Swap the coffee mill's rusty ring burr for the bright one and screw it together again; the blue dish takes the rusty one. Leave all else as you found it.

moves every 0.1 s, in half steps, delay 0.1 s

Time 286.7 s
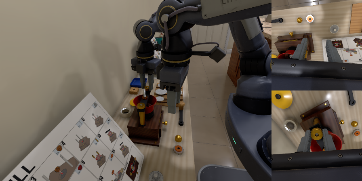C530 R506582391500600500586500449026e580500403 L522568337500600500456500410042e579493286

R503498500500384500500
R504498498500382500500
R504498498500384500500
R504498498500382500500
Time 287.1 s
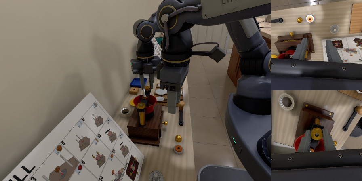C530 R506582391500600500596500527026e579501409 L522568337500600500456500410042e579493286

R504498498500382500500
R506498500500386500500
R506498500500382500500
R506498500500382500500
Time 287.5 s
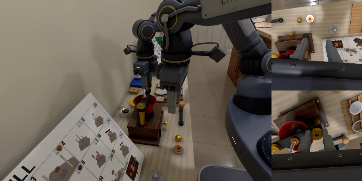C530 R505582391500600500544500590026e578502415 L522568337500600500456500410042e579493286

R506498500500384500500
R506498500500384500500e486516531
R506498500501386499500
R506498500501384499500
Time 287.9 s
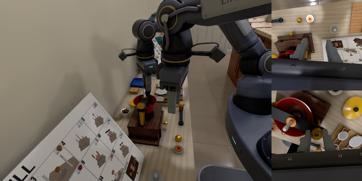C530 R505582391499600500463500593026e576505420 L522568337500600500456500410042e579493286

R506498500500384500500
R506498500500382500500
R504498501500384500500
R504498501500384500500
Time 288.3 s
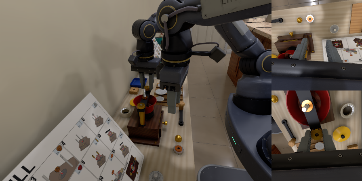C530 R506582391500600500406500535026e575507425 L522568337500600500456500410042e579493286

R504498501500386500500
R504498501500382500500
R504498501500382500500
R504498501500382500500
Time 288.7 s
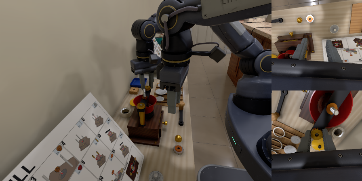C530 R506582391500600500411500454026e573510430 L522568337500600500456500410042e579493286

R504500501500382500500
R503500500500386500500
R503498500500392500500
R503496500500430500500
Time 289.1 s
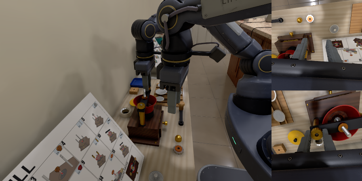C530 R506582391500600500465500406026e571514433 L522568337500600500456500410042e579493286

R503492500500474500500
hold
hold
R503498500500500500500
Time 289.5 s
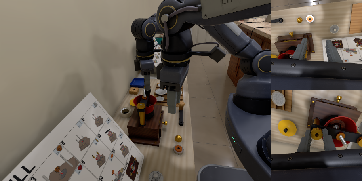C530 R506581391500600500506500400026e570515435 L522568337500600500456500410042e579493286

hold
R503496500
R503486500
R503474500500502500500e500500500
R503466500500516500500
R503466503500534500500 L500498503500500500497
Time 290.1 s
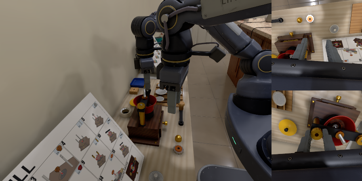C530 R506578390500600500506500400026e571515434 L522568337500600500456500410042e579493286

R507470504500558500500 L492498509
R512478505500578500500 L480498522
R516492509500592500500 L459500544e448510534
R523504513500598500500 L437500565
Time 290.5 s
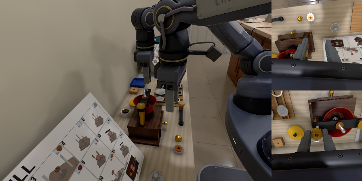C530 R507573391500600500468500405026e573511433 L520568339500600500456500410039e576493287

R529516515500598500500 L424504577
R534524516500600500500 L419512580
R535530518501602499500 L431530570
R534530519501602499500 L451546550
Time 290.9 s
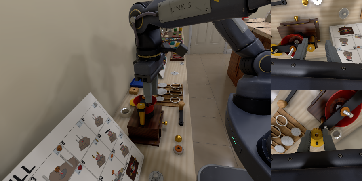C530 R512576394500600500414500449026e579506433 L505569354501600500456500410039e559498299

R535530518500600500500 L475552526
R535530518500600500500 L492548509
R534528516500598500500 L503536500
R534530516500600500500 L503526497
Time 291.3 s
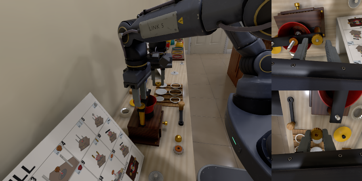C530 R519583398500600500402500519026e586502432 L498580361501600500456500410039e551504306

R534530516500602500500 L501514499
R534530516500600500500
R529532515500598500500 L503498500
R523534513500598500500
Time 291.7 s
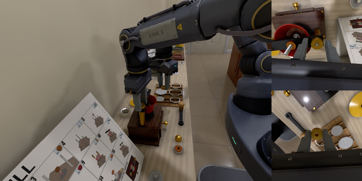C530 R525588401500600500432500574026e591498431 L498583361500600500456500410039e550504306

R519538509500600500500
R514542505500602500500
R509544502500600500500
R504546501500600500500e478506480
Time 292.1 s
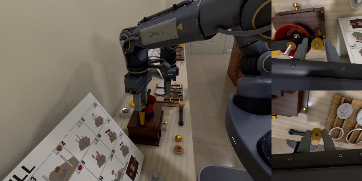C530 R529598403500600500506500600026e591497427 L498583361500600500456500410039e550504306

R501546501500600500500
R503546500500598500500
R503546500500598500500
R503542500500592500500
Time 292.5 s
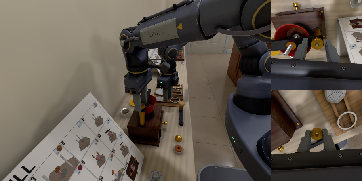C530 R529606404500600500564500577026e586498422 L498583361500600500456500410039e550504306

R503536500500580500500
R503530500501564501500
R501528501501540501500
R500532500500522500500
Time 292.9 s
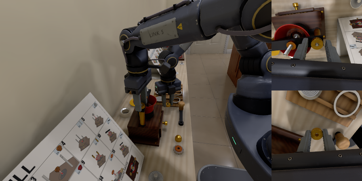C530 R530615404500600500597500526026e582500416 L498583361500600500456500410039e550504306

R500526500500508500500
R503520500500504500516 L503498500500500500478
R503510500 L503498500
hold
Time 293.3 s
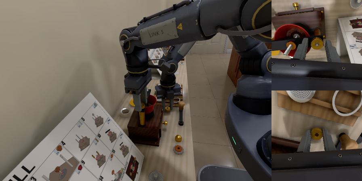C530 R529621404500600500599500511026e578502414 L498583361500600500456500410039e550504305

hold
hold
hold
hold
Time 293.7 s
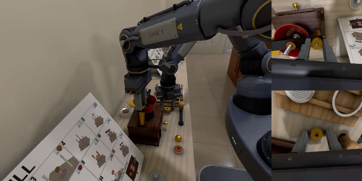C530 R530622404500600500599500511042e578502414 L498583361500600500456500410026e550504305

hold
R503486500 L501498501500454500500
R503472500 L501498501500408500500
R501448501 L501498501500382500500
R500426500 L501498501499384501500
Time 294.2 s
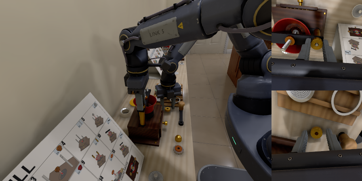C530 R530620404500600500599500511042e580501414 L498583361501600500487500401026e551503307

R500400500 L501498501499382501500
R501386499 L503498500500384500500
R504380498500498500500 L503498500500384500500
R508378497500496500500 L503498500500384500500
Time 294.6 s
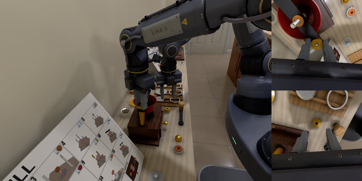C530 R530601404500600500599500511042e591495416 L498583361500600500565500424026e554501311

R518386495500494500500 L503498500500384500500
R525398490500490500500 L503498500500384500500e516492530
R531424490500488500500 L503498500500386500500
R531442490501488499500 L503498500500384500500
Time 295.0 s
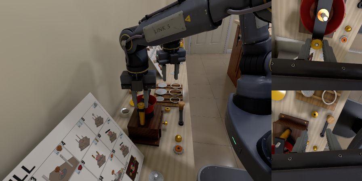C530 R532577402499600500599501515042e604490420 L498583361500600500600500497026e557499315

R526464491501490499500 L503498500500384500500
R517480493500492500500 L504498498500384500500
R511490496 L504498498499382499500
L503498500499384499500
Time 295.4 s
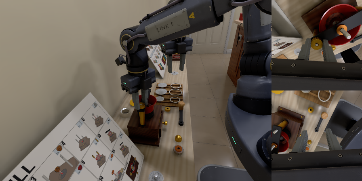C530 R537569401500600500598500522042e610489422 L498583361500600500577500564026e560498320

L503498500500384500500
L504498501500384500500
L504498501500382500500
L504498501500384500500
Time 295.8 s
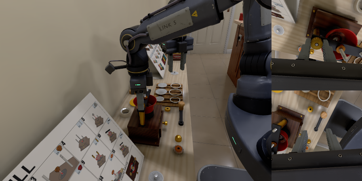C530 R538568400500600500597500523042e611489422 L498583361500600500504500600026e563498326

L504498501500386500500e517504539
L504498501500384500500
L504498501500382500500
L504498501500384500500
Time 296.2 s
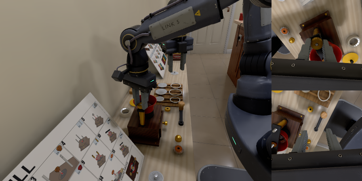C530 R538568401500600500597500523042e611489422 L498583361500600500428500570026e567498333

L504498501500386500500
L504498501500390500510
L504498501500430500509
L504498501500474500500
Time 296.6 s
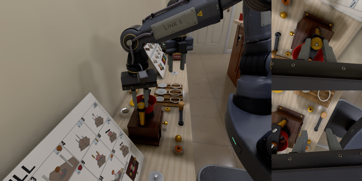C530 R538568401500600500597500523042e611489422 L498583361500600500401500484026e570499340

hold
L501500499
hold
L501500499500508500500
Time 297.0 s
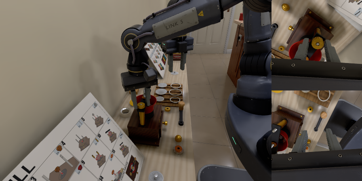C530 R538568401500600500597500523042e611489422 L499583361500600500404500473036e570500341

L501498499500546500500
L501498499500588500500
L501498499500614500500
L501498499500616500500
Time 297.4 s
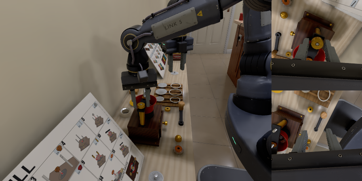C530 R538568401500600500597500523042e611489422 L498583361500600499400500504035e569499338

L501498499501616499500
L501500499501616499500e483496471
L501498499500614500500
L503498500500616500500
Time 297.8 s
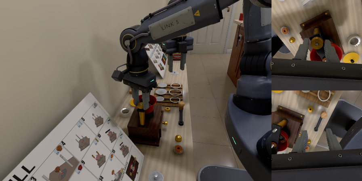C530 R538568401500600500597500523042e611489422 L498583361500600500436500577035e566498331

L503500500500616500500
L501500499500618500500
L503498500500618500500
L503498500500618500500
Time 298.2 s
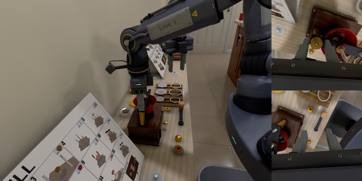C530 R538568401500600500597500523042e611489422 L498583361500600500514500599035e563498325

L501498499500618500500
L501500499500616500500
L501498499500618500500
L503498500500614500500
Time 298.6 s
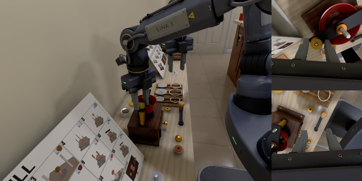C530 R538568401500600500597500523042e611489422 L498583361500600500584500555035e559498318

L501498499500618500500
L501498499500616500500e488508484
L501498499500616500500
L503498500500618500500
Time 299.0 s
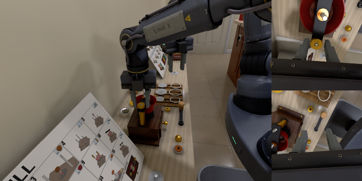C530 R538568401500600500597500523042e611489422 L498583361500600500599500486035e556500314

L501500501500618500500
L501500501500618500500
L503500500500616500500
L501498499500608500482
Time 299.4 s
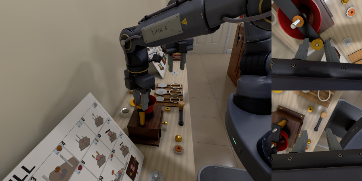C530 R538568401500600500597500523042e611489422 L498583361500600500547500412035e553502310

L501498499500568500500
hold
hold
L503498500500500500500
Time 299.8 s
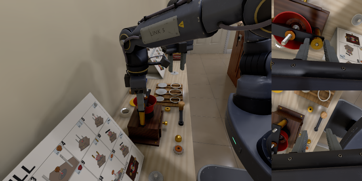C530 R538568401500600500597500523042e611489422 L498583361500600500497500400027e551503307

hold
L503498500500492500500
L503498500500454500500
L503498500500412500500
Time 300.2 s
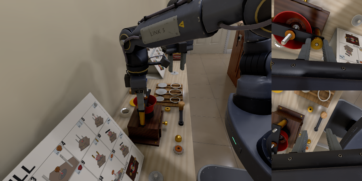C530 R538568401500600500597500523042e611489422 L498583361500600500502500400026e551503307

L503498500500388500500
L503498500500384500500
L503498500500384500500
L503498500500386500500e517490526
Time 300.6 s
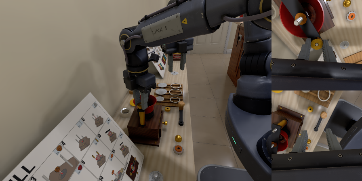C530 R538568401500600500597500523042e611489422 L498583361500600500572500431026e554501311

L503498500500384500500
L503498500500382500500
L503498500500382500500
L503498500500384500500
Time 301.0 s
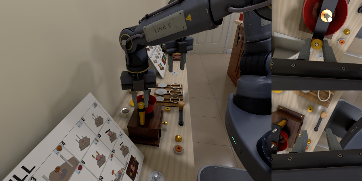C530 R538568401500600500597500523042e611489422 L498583361500600500600500508026e557499315

L503498500500386500500
L503498500500386500500
L503498500500384500500
L503498500500382500500
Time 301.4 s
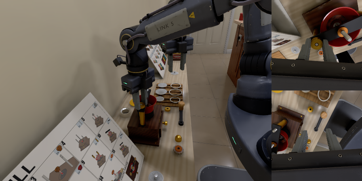C530 R538568401500600500597500523042e611489422 L498583361500600500562500579026e560498320

L503498500500384500500
L503498500500386500500
L504498501500384500500e515500537
L504498501500382500500
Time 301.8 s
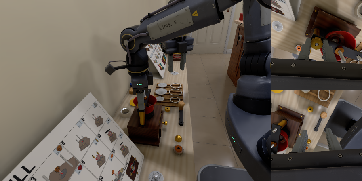C530 R538568401500600500597500523042e611489422 L498583361500600500484500599026e563498325

L504498501500382500500
L504498501500382500500
L504498501500386500500
L504498501500386500500
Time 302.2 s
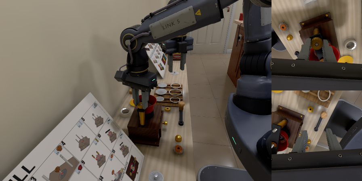C530 R538568401500600500597500523042e611489422 L498583361500600500415500553026e567498332

L504498501500384500500
L504498501500390500510
L504498501500430500509
L504498501500472500500
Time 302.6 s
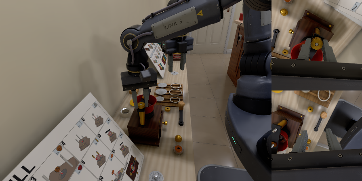C530 R538568401500600500597500523042e611489422 L498583361500600500403500478026e570499339

hold
hold
L501500499
hold
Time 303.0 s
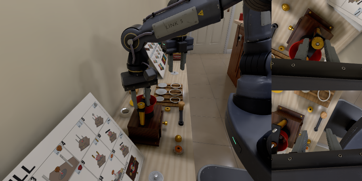C530 R538568401500600500597500523042e611489422 L499582361500600500404500473035e570499341

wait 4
L501498499
hold
hold
L503498497500546500500
L503498497500592500500e488496474
